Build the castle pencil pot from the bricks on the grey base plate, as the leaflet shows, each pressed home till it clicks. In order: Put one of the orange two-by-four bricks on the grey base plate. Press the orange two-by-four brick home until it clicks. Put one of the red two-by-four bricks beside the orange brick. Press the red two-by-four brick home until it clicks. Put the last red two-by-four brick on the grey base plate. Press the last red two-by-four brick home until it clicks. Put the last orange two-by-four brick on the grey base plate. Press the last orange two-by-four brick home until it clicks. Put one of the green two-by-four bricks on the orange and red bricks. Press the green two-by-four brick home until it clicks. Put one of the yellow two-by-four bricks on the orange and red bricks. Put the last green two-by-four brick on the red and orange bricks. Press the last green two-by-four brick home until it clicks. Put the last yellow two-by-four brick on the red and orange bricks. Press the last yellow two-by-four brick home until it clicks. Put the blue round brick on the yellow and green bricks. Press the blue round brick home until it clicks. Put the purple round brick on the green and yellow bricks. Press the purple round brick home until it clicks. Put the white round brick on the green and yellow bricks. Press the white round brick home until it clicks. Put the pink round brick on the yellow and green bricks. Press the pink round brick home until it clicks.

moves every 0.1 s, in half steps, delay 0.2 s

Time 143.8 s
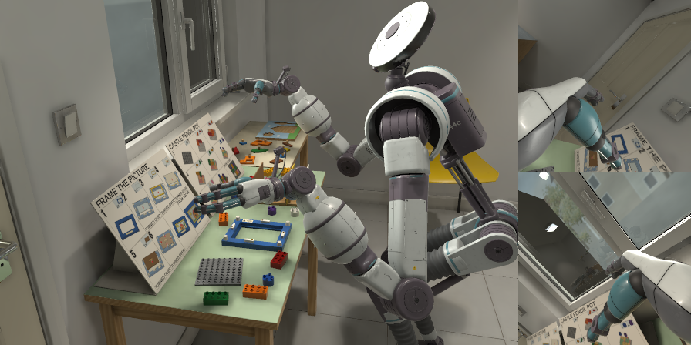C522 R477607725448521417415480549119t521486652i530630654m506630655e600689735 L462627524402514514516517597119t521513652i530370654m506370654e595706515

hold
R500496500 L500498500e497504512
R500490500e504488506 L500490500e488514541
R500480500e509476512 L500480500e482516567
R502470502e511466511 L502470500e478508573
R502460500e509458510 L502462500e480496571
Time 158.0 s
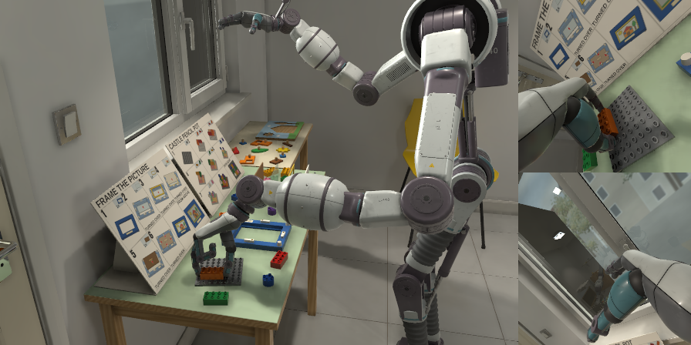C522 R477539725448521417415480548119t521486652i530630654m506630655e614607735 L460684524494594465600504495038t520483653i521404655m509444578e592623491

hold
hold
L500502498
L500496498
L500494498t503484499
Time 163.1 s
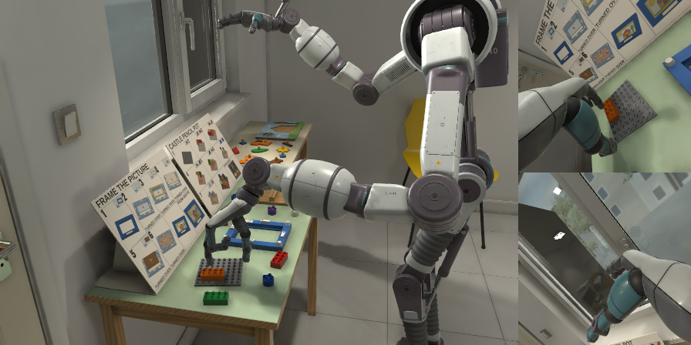C522 R478538725448521417415480548119t521486652i530630654m506630655e614607735 L472674524507593465600492499050t521490653i522393655m509446593e595619486

L498502500
hold
L508498504500504500500t500497500i499502500
L523496509500508500500t500495500i499504500e517488483
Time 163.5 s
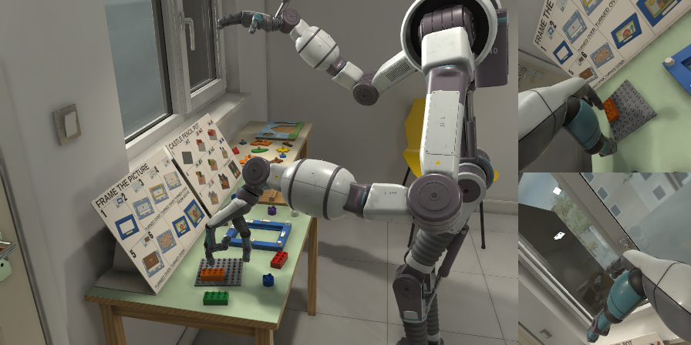C522 R477538725448521417415480548119t521486652i530630654m506630655e614607735 L472674524507593465600492499050t521490653i522394655m509446593e594619486

L551496521500516502500e544482470
L584496542502528508500t500495500i500503500
L611500554503536510500t500496500i500504500
L619500560505538510500t501500500i501500500
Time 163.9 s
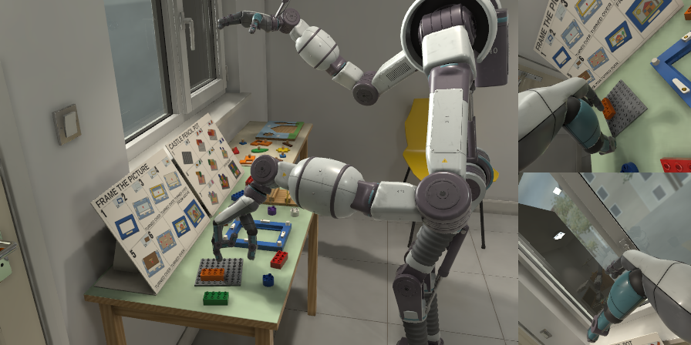C522 R477539725448521417415481548119t521486652i530630654m506630655e614607735 L481673528501594465599494487043t521485653i521398655m509446593e603616481

L613506556505538510500t500494499i501507499m500500498
L599516549504534508500t499500500i500501500m500499500
L570524534504524506500t500496500i500504500m500499500
L535528518504512502500t500501500i500499500m500500501
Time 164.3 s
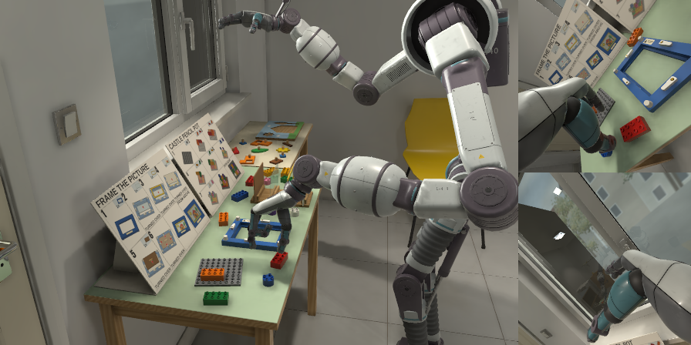C522 R478538725448521417415480548119t521486652i530630654m506630655e614607735 L504674539485594469593502462036t521481653i522403654m509446592e624610474

L510524505t500501500
L500516500i500499500e498498498
L498506498500500500500
hold
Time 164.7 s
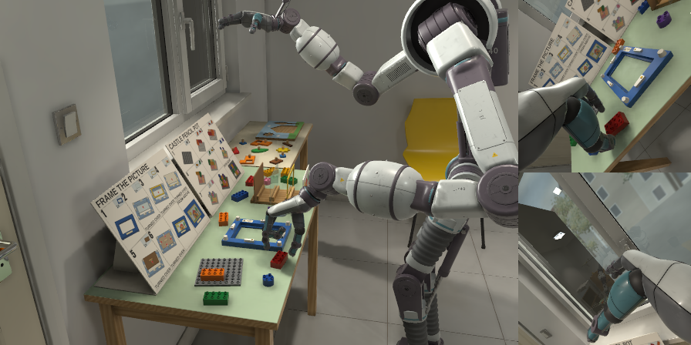C522 R477538725448521417415480548119t521486652i530630654m506630655e614607735 L508678541483594471590504457038t521482653i522402655m509446593e629609474

hold
hold
hold
L500512502t500496500i500503500
L502522502t500493500i500507500
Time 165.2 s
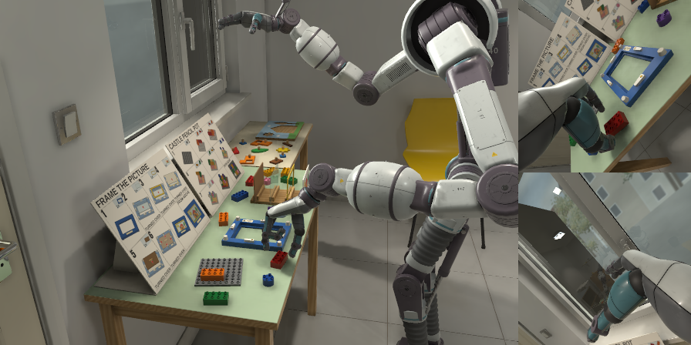C522 R477538725448521417415480548119t521486652i530630654m506630655e614607735 L508678541482594471590504457038t521482653i522402655m509446593e628609473

L502528502t500490500i500510500
L502528500t500489500i501511500
L500524500t500490500i501511500
L500516500t500491500
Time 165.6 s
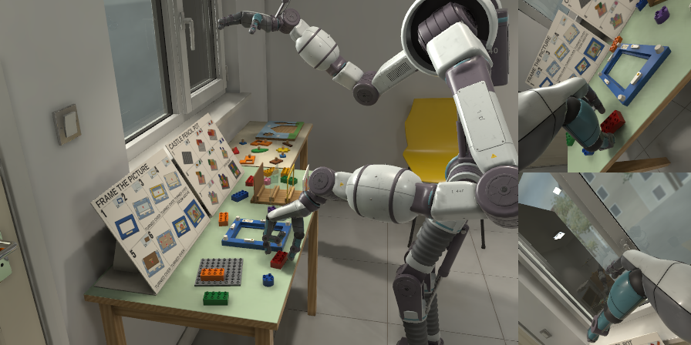C522 R477538725448521417415480548119t521486652i530630654m506630655e614607735 L508683542483594471590504457027t521475653i522410655m509446593e629611475

L500508500t500492500i500506500
Lt500502500i500502500
Lt501493498i502511497m500500498
Lt502483495i503521494m500501496
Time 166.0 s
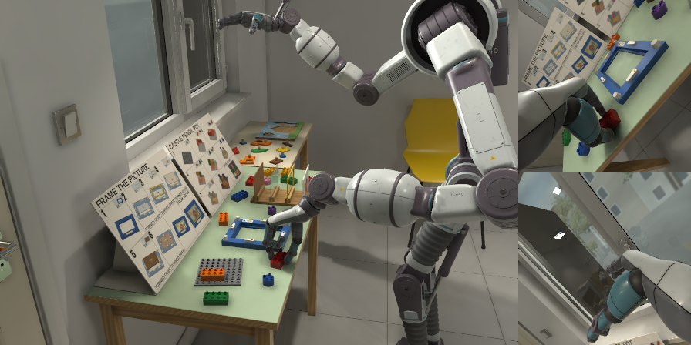C522 R477538725448521417415480548119t521486652i530630654m506630655e614607735 L508686542482594471590504457014t521466653i523417655m509446593e630612476

Lt503476493i504524492
Lm500500496
Lt503475492i504524492m500500496
Lt503476493i504523493m500500496
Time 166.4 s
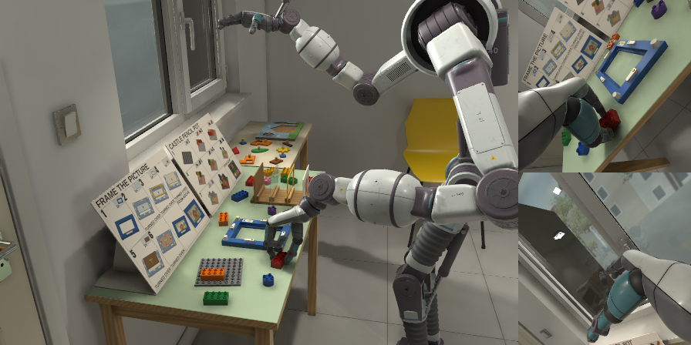C522 R477539725448521417415480548119t521486652i530630654m506630655e614607735 L508686542482594471590504457012t521466653i523421654m509446589e630612476

Lt503477494m500500496
L500498500t503478494i504522493m500500496
L500482500500498500500t503479494i503521493m500500496
L494464500500496500500t502481495i502519494m500500496
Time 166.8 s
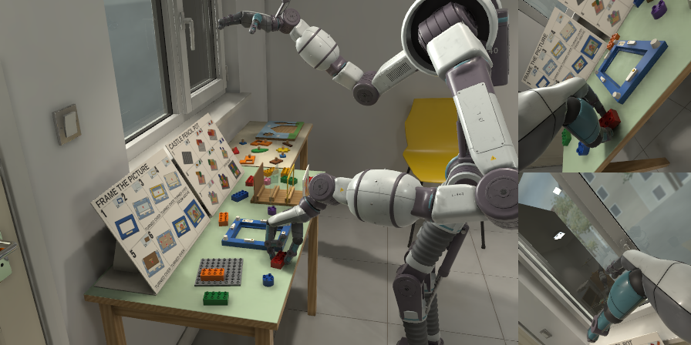C522 R477538725448521417415480548119t521486652i530630654m506630655e614607735 L508686542482594471590504457012t521466653i524420655m509446584e630612476

L466446496500490500500t503482495i502518494m500499497
L433440492500482500500
L407452489500478500500t503483496i503517495m500498499
L393472486500478500500m500499499e407530529
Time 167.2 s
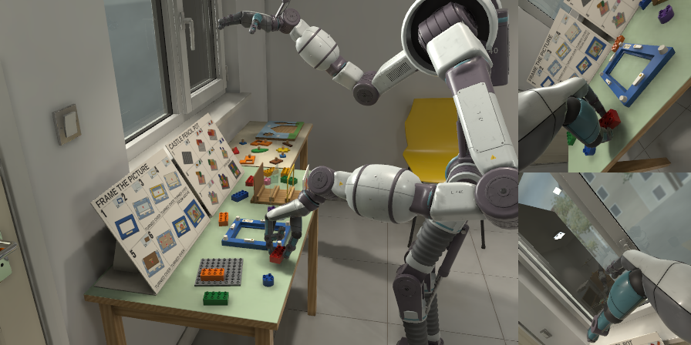C522 R478538725448521417415480548119t521486652i530630654m506630655e614607735 L504678541484594470592504462013t521466653i523420655m509445580e624613476

L387488484498478500500e404530533
L387494484498478500500
L389498484500478500500
L389498484500478502500t502482495
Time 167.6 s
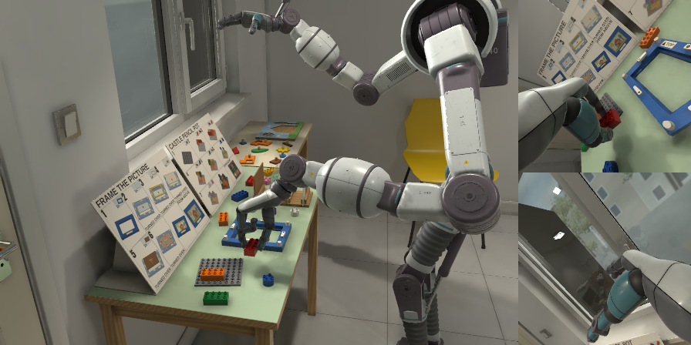C522 R477539725448521417415481548119t521486652i530630654m506630655e614607735 L483673539489594468597503477014t522467653i524421655m509444579e605619484

L399502485500480502500
L415510489500484502500i502516495
L450516493500490502500i502517495
L482520499
